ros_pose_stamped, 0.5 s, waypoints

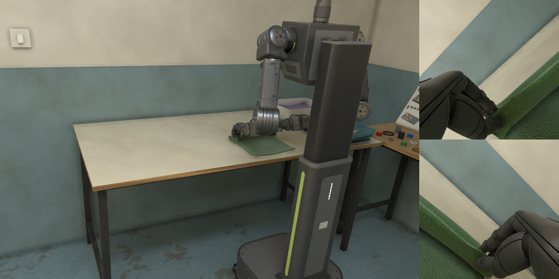R 368 -78 42, 52 0 -85, 85 0 52, 1, tips 12 27 105, 18 41 105, 1 41 107, -11 39 103, -23 40 92. L 367 137 40, 52 0 -86, -86 0 -52, 0, tips 13 -27 104, 17 -40 105, 5 -39 106, -11 -39 102, -23 -40 92. Base. Camera -1074 1058 658, 83 -43 -36, -44 -89 6
right_pose: {position: {x: 0.3683, y: -0.0781, z: 0.0423}, orientation: {x: 0.682, y: 0.679, z: 0.192, w: 0.191}}
right_gripper: {position: 0.0009}
right_thumb: {thumb_x: 0.0122, thumb_y: 0.0273, thumb_z: 0.1049}
right_index: {index_x: 0.0183, index_y: 0.0409, index_z: 0.1051}
right_middle: {middle_x: 0.0014, middle_y: 0.0408, middle_z: 0.1070}
right_ring: {ring_x: -0.0111, ring_y: 0.0393, ring_z: 0.1027}
right_little: {little_x: -0.0233, little_y: 0.0403, little_z: 0.0920}
left_pose: {position: {x: 0.3669, y: 0.1369, z: 0.0404}, orientation: {x: -0.682, y: 0.680, z: -0.190, w: 0.189}}
left_gripper: {position: 0.0000}
left_thumb: {thumb_x: 0.0132, thumb_y: -0.0268, thumb_z: 0.1038}
left_index: {index_x: 0.0172, index_y: -0.0400, index_z: 0.1047}
left_middle: {middle_x: 0.0053, middle_y: -0.0389, middle_z: 0.1057}
left_ring: {ring_x: -0.0105, ring_y: -0.0385, ring_z: 0.1024}
left_little: {little_x: -0.0232, little_y: -0.0397, little_z: 0.0921}
base: {forward: 0.0000, left: 0.0000, turn_left: 0.000}

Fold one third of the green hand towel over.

right_pose: {position: {x: 0.3647, y: -0.0786, z: 0.0337}, orientation: {x: 0.679, y: 0.680, z: 0.196, w: 0.197}}
right_gripper: {position: 0.0000}
right_thumb: {thumb_x: 0.0149, thumb_y: 0.0512, thumb_z: 0.0958}
right_index: {index_x: 0.0159, index_y: 0.0276, index_z: 0.0991}
right_middle: {middle_x: 0.0041, middle_y: 0.0318, middle_z: 0.1022}
right_ring: {ring_x: -0.0106, ring_y: 0.0383, ring_z: 0.1017}
left_pose: {position: {x: 0.3636, y: 0.1359, z: 0.0324}, orientation: {x: -0.680, y: 0.680, z: -0.194, w: 0.195}}
left_thumb: {thumb_x: 0.0152, thumb_y: -0.0473, thumb_z: 0.0959}
left_index: {index_x: 0.0154, index_y: -0.0270, index_z: 0.0983}
left_middle: {middle_x: 0.0041, middle_y: -0.0328, middle_z: 0.1018}
left_ring: {ring_x: -0.0105, ring_y: -0.0389, ring_z: 0.1024}
left_little: {little_x: -0.0236, little_y: -0.0405, little_z: 0.0920}
